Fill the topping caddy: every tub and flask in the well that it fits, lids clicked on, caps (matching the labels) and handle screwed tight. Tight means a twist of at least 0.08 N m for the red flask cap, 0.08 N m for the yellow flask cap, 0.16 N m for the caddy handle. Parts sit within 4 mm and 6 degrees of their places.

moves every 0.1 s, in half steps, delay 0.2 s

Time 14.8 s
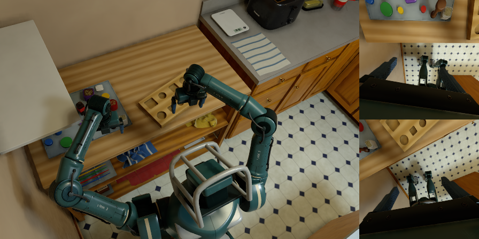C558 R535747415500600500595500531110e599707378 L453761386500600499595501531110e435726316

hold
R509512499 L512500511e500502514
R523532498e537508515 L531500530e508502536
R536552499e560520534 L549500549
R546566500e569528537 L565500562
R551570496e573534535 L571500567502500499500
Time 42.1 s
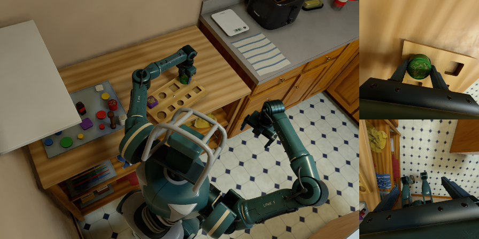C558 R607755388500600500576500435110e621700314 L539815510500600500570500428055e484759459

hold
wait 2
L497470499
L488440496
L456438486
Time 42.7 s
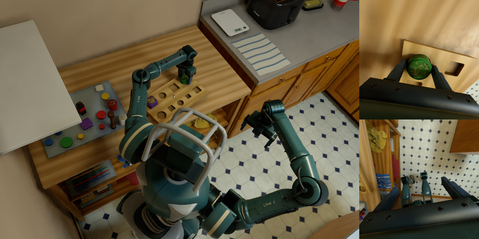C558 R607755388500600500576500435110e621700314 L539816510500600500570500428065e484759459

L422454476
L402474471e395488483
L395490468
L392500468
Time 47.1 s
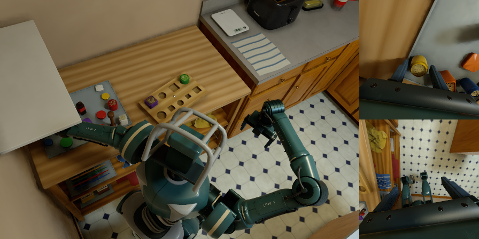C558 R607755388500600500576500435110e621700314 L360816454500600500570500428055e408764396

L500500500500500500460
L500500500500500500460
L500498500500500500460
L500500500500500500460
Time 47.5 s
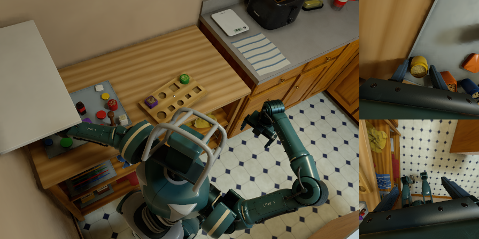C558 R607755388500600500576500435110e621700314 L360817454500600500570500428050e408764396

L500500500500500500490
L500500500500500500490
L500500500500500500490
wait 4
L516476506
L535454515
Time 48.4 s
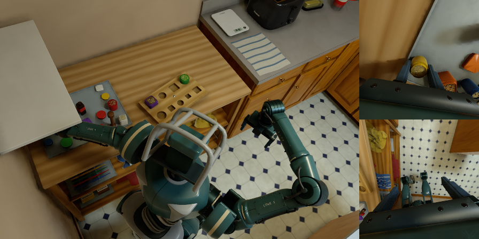C558 R607755388500600500576500435110e621700314 L360817454500600500570500428042e408764396

L562456525500504500500
L588468536501506497500
L599480541501508497500
L602486541499508498500
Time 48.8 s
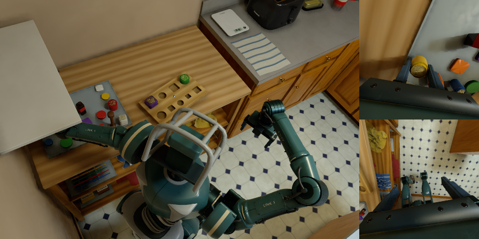C558 R607755388500600500576500435110e621700314 L370809458499600500568501427042e408762394

L603490540499508498500
L602490539499508498500e504506517
L605490532501508497500e504510524
L607490528501508497500
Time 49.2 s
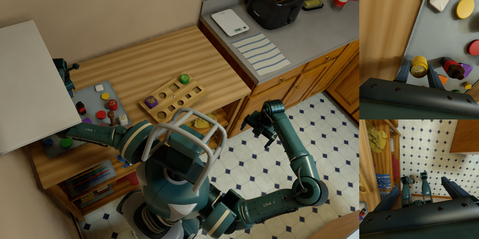C558 R607755388500600500576500435110e621700314 L392806467499600500564500423042e408762394

L608490522500508500500
L608490515500508500500
L609490510499508498500
L609490510499508498500
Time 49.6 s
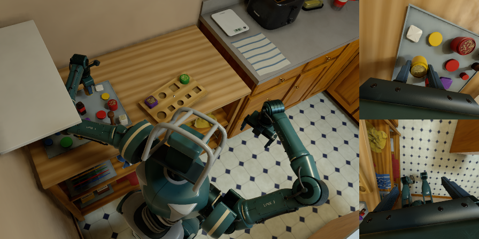C558 R607755388500600500576500435110e621699314 L416804473499600500559501419042e409762399

L609492510499508498500e512502538
L608494508501508497500e515502543
L609496507502508499500e519496548
L609500507500508500500e524492556
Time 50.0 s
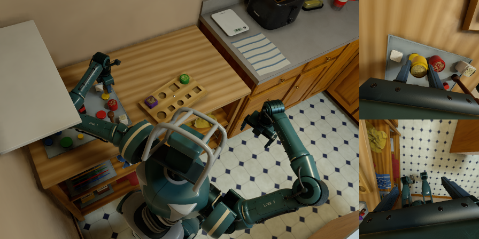C558 R607755388500600500576500435110e621699314 L440802475500600500554500416042e411762406

L609500510499508498500
L609500510499508498500
L609500507500508500500
L608500508500508500500
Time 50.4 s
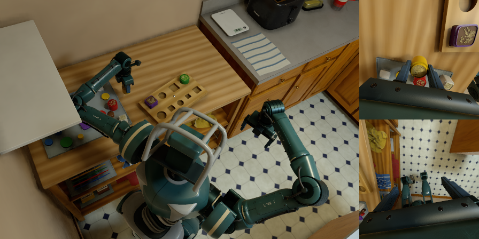C558 R607755388500600500576500435110e621699314 L461802477500600500550500413042e416760418

L609498510499508498500
L608496508499508498500
L605490507502506499500
L598486508502506499500
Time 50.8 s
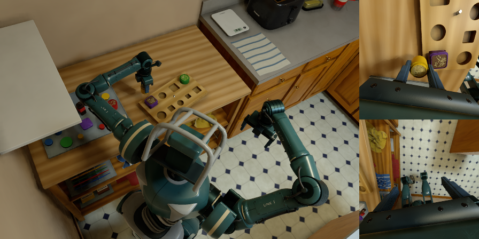C558 R607755388500600500576500435110e621699314 L488802479500600499544500410042e427758434

L575502506
L548518503e535494522
L523516501e513494508
hold
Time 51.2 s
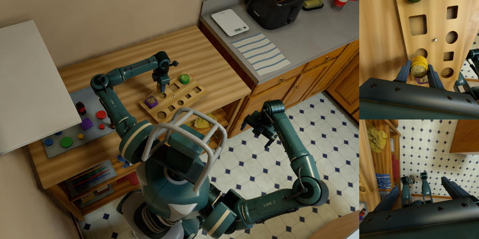C558 R607755388500600500576500435110e621699314 L506801481500600500540500409042e441756446

L500500500
hold
L500502500
L500514500
L499528498
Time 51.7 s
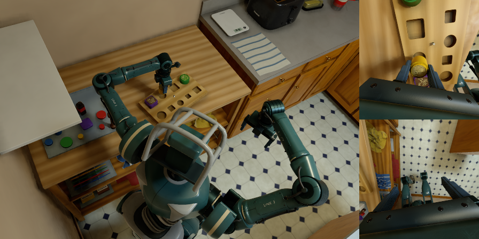C558 R607755388500600500576500435110e621699314 L509803481500600500540500409042e442755447

L499536498
L500536500
L500532500
L499528498
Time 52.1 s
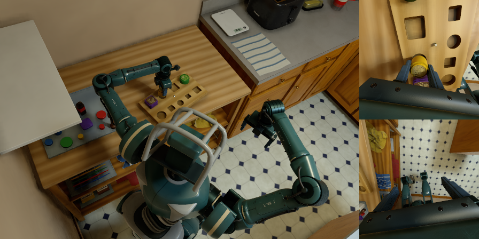C558 R607755388500600500576500435110e621699314 L509809481500600500540500409042e442756446

L500522500
L500516500
L500508500
L500502500
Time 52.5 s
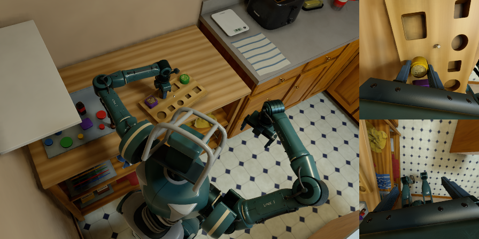C558 R607755388500600500576500435110e621699314 L509815481500600500540500409042e442758446

hold
hold
L500500500500500500510
hold
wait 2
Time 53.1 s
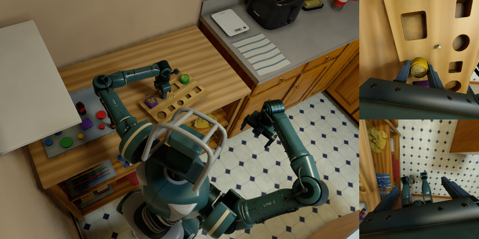C558 R607755388500600500576500435110e621699314 L509816481500600500540500409042e442758446

L500488500
L500470500
L500456500
L500454500
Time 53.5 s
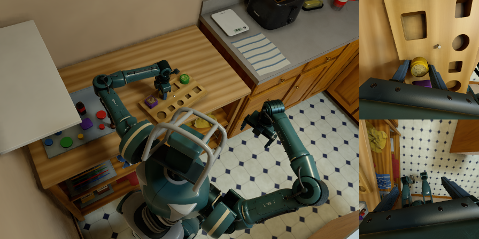C558 R607755388500600500576500435110e621699314 L509815481500600500540500409052e442758446

L500464500
L500484500
hold
hold
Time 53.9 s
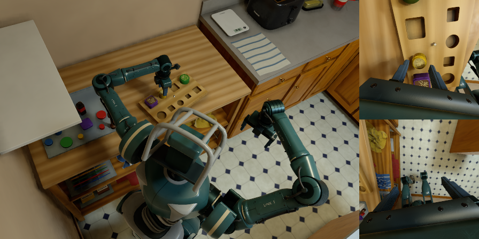C558 R607755388500600500576500435110e621699314 L509806481500600500540500409052e442756446

B501499503
B504497511
B508494523
B512490535
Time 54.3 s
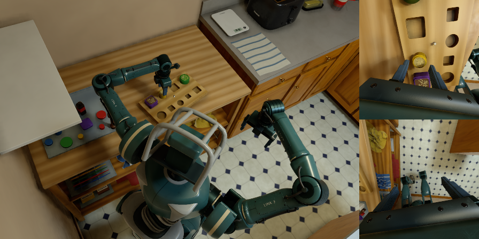C558 R607755389500600500577500436110e622699314 L508805481500600500541500409052e442756446

B516488546
B520486556
B523484563
B525482569
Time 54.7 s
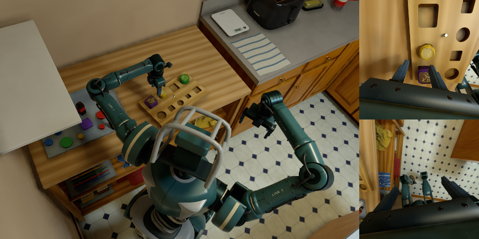C558 R607755400500600500584500445110e629699326 L498805480500600500552500414052e437756439

B527481573
B527481575
B527481575
B526481573
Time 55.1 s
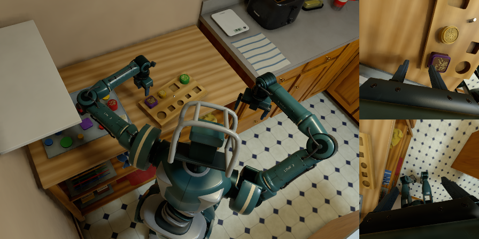C558 R604755422500600500594500465110e641699353 L481805476500600500569500427052e430756424

B525482569
B523484564
B520486556
B516488546
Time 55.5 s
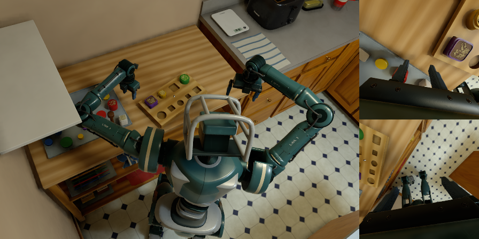C558 R596755442500600500599500486110e648699384 L464805468500600500583500444052e426756405

B512491535
B509494524
B505497512
hold
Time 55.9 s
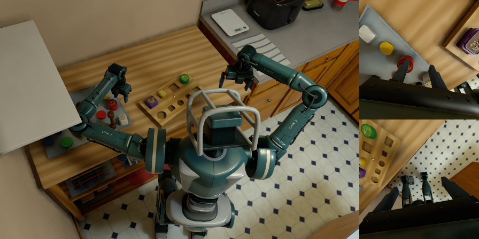C558 R590755453500600500600500499110e648699404 L455805462500600500590500456052e426756393

hold
hold
hold
L497498502500502500515
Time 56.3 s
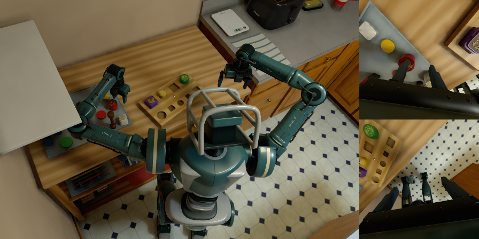C558 R589755454500600500600500500110e648699408 L454805461500600500590500457052e426756392

L479492505500510500500
L462488509500516500500
L464504508500516500500
L475520505500512500500
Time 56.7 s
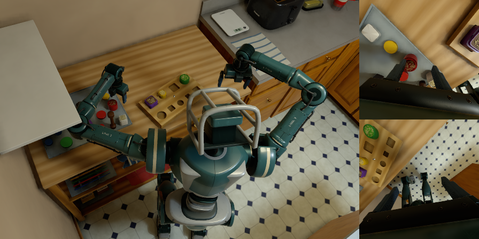C558 R589755454500600500600500500110e648699408 L451804462500600500588500452067e426756392

L487518502
hold
hold
hold
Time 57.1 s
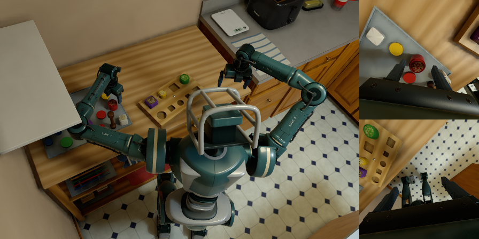C558 R589755454500600500600500500110e648699408 L446807463500600500584500446067e425757391

L493514493500500500496
L486528483
L487536485
L494538492
L498532497
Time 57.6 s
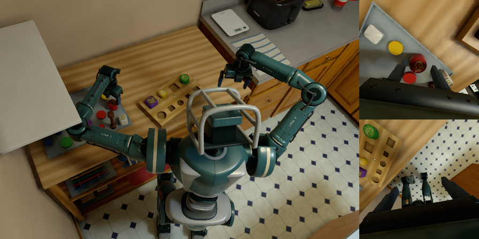C558 R589755454500600500600500500110e648699408 L445810461500600500584500446063e425757389

L499524498
L500514500
hold
L501500502501500502500
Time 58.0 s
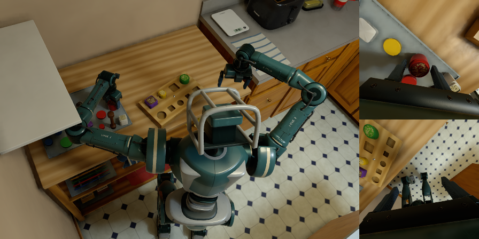C558 R589755454500600500600500500110e648699408 L444816460500600500584500446063e424759388

L500498500501500502460
L500498500500500500460
L500498500500500500460
L500500500500500500460
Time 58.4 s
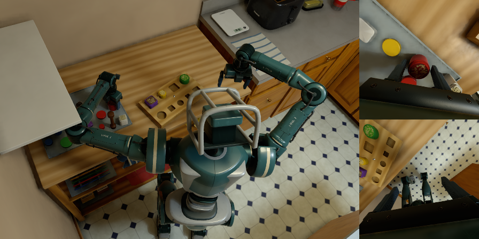C558 R589755454500600500600500500110e648699408 L444817460500600500584500446062e424759388

L500500500500500500490
L500500500500500500490
L500500500500500500490
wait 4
L513474498500502500500
L530450494500506500500
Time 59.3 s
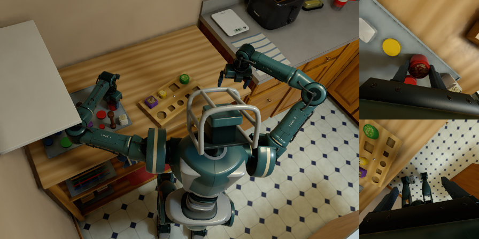C558 R589755454500600500600500500110e648699408 L444817460500600500584500446049e424759388

L555442488500514500500
L579446484500522500500
L592460482500526500500
L598474480499528498500e511488534
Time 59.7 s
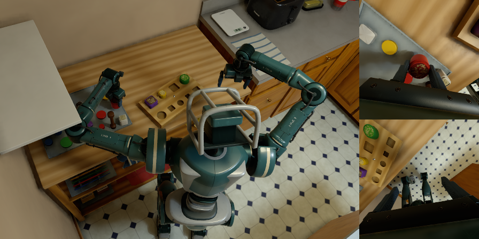C558 R589755454500600500600500500110e648699408 L451809459500600501581501442049e425758388

L604488479499528498500e514490541
L607498479500528500500e520490550
L604502479500530500500
L603500480499530498500
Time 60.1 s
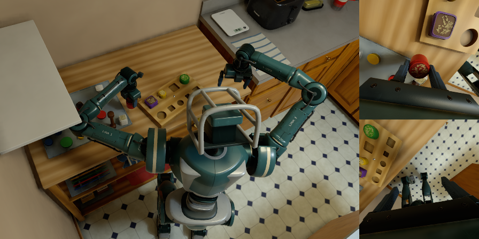C558 R589755454500600500600500500110e648699408 L472802455500600501567501426049e427756395

L603500480499528498500
L598502480499526498500
L581504483500520500500
L558504489500512500500
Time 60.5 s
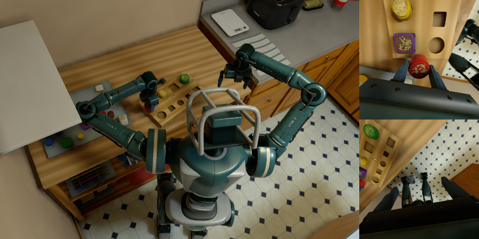C558 R589755454500600500600500500110e648700407 L493802451500600500552501414049e433754409

L530502494499506498500
hold
L500500500
hold
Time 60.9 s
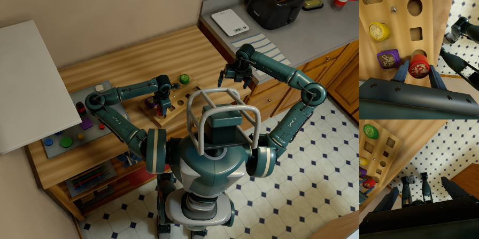C558 R589755454500600500600500500110e648700407 L509803448500600500540500408049e440754418

L501502502
L501514502
L501528504
L501534504
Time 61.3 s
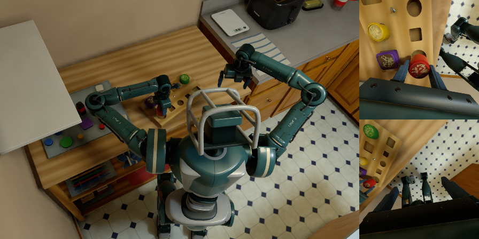C558 R589755454500600500600500500110e648700408 L509804448500600500540500408049e440754418

L501536502
L503532501
L500528500
L500520500
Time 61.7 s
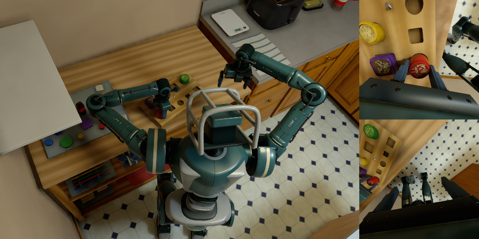C558 R589755454500600500600500500110e648700408 L509811449500600500540500408049e440757419

L500516500e500498500
hold
hold
hold
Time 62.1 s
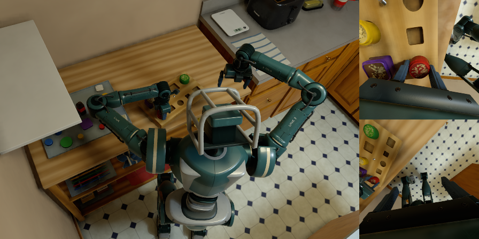C558 R589755454500600500600500500110e648699408 L509816449500600500540500408049e440759419

hold
L500500500500500500510
hold
hold
hold
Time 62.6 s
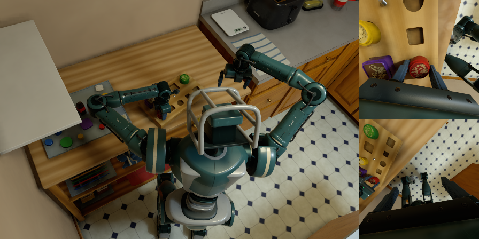C558 R589755454500600500600500500110e648699408 L509816449500600500540500408056e440758419

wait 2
L494474499
L482448498
L453446496
L422458493500500500497
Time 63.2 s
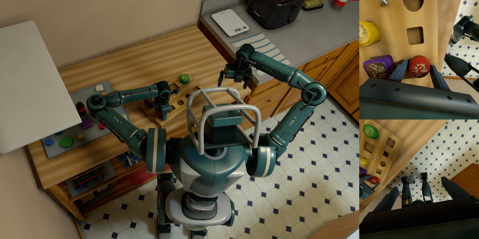C558 R589755454500600500600500500110e648699408 L509813449500600500540500408059e440757419

L404474488500500500497
L399488485
L399494480501502502500
L399498477
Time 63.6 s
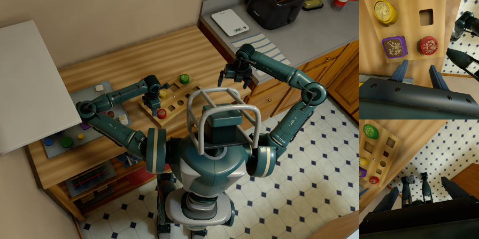C558 R589755454500600500600500500110e648699408 L494804447500600500540500408056e431755405

L402502475
L409506473
L429516479
L454524486
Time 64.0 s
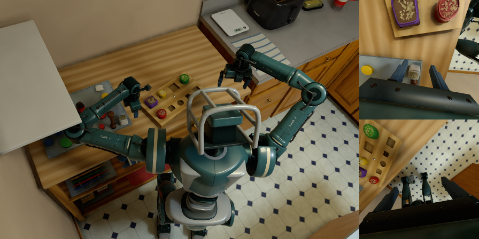C558 R589755454500600500600500500110e648699408 L471803442500600501539500408056e424757384

L478516493
L494506499
hold
hold
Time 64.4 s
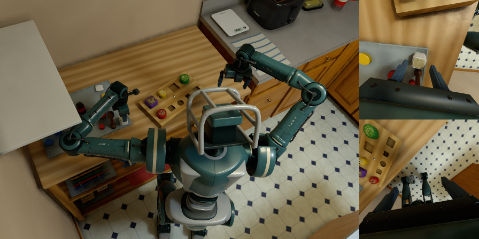C558 R589755454500600500600500500110e648699408 L460807438500600500539500408056e422757373

L500514500500500500497
L500530500
L500536500
L500536500
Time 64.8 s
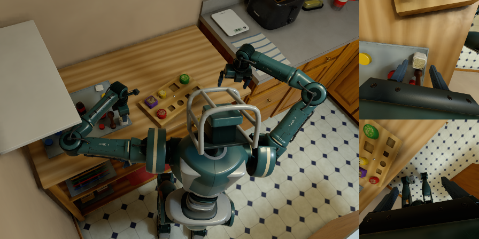C558 R589755454500600500600500500110e648699408 L460808438500600500539500408055e422758373

L500528500
L500520500
L500510500
hold
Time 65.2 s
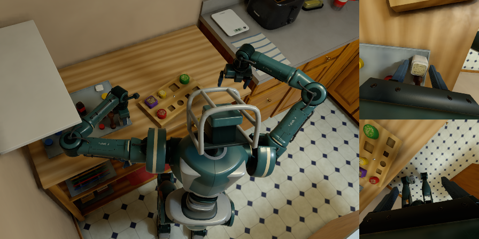C558 R589755454500600500600500500110e648699408 L460816438500600500539500408053e422758373

hold
L500500500500500500460
L500500500500500500460
L500500500500500500460
L500500500500500500460
